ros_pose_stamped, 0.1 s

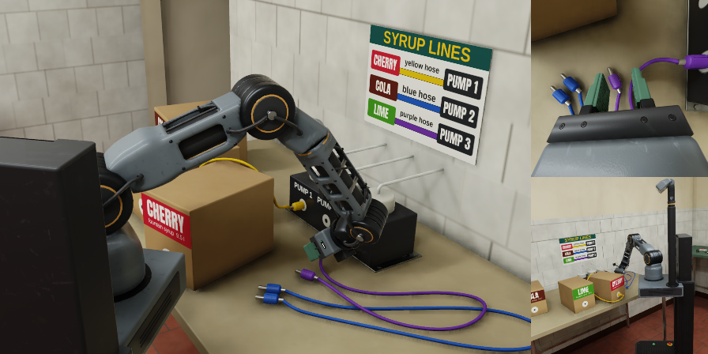R 414 -332 84, 48 56 -67, 79 -62 5, 36. Base. Camera -749 -469 751, 90 20 -39, 22 -98 0
pose: {position: {x: 0.4144, y: -0.3323, z: 0.0838}, orientation: {x: -0.818, y: -0.409, z: -0.373, w: 0.156}}
gripper: {position: 0.0364}
base: {forward: 0.0000, left: 0.0000, turn_left: 0.000}

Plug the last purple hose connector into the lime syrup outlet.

pose: {position: {x: 0.4079, y: -0.3300, z: 0.0770}, orientation: {x: -0.788, y: -0.461, z: -0.360, w: 0.194}}
base: {forward: -0.0002, left: 0.0000, turn_left: 0.000}
